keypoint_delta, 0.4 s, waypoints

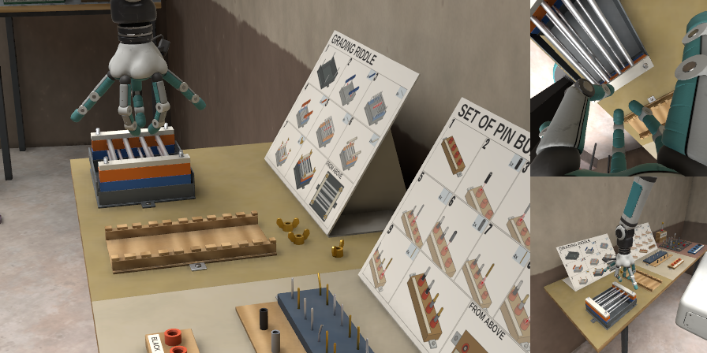R -223 429 1517, 2 100 1, 25 1 -97, 34, tips 0 -25 147, 113 -37 129, 15 20 146, -14 20 147, -113 -37 129. Base. Camera 578, 0 33 94, 100 1 0

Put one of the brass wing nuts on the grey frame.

R539511472477500495520500506t500499500i500500500m501501500r499501500l500500500 B500500500
